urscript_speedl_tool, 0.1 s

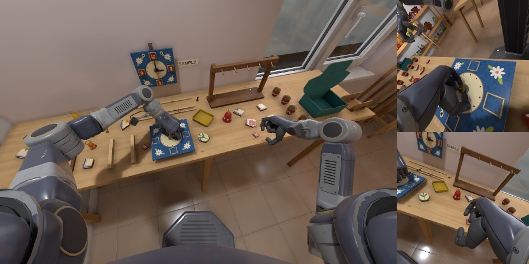R 265 497 329, -34 94 -1, -18 -6 98, 19, tips 17 23 107, 17 71 107, 6 43 74, -9 40 66, -21 39 59. L -130 601 387, -1 100 0, -89 0 45, 12, tips 18 -28 107, 18 -66 107, 6 -44 74, -10 -40 66, -22 -39 59. Base. Head 0 55. Camera 1488, 0 82 57, 100 0 0

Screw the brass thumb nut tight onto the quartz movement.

speedl(in_tool([0.000, 0.000, 0.000, 0.00, 0.00, 0.00]), a=5) # right
rq_move(204) # right
set_thumb([0.000, 0.000, 0.000]) # right
set_index([0.000, 0.000, 0.000]) # right
set_middle([0.000, 0.000, 0.000]) # right
set_ring([0.000, 0.000, 0.000]) # right
set_little([0.000, 0.000, 0.000]) # right
speedl(in_tool([0.006, 0.006, -0.004, -0.02, 0.01, -2.03]), a=5) # left
rq_move(223) # left
set_thumb([0.000, 0.000, 0.000]) # left
set_index([0.000, 0.000, 0.000]) # left
set_middle([0.000, 0.000, 0.000]) # left
set_ring([0.000, 0.000, 0.000]) # left
set_little([0.000, 0.000, 0.000]) # left
set_base([0.000, 0.000, 0.00])
set_head([0.00, 0.00])
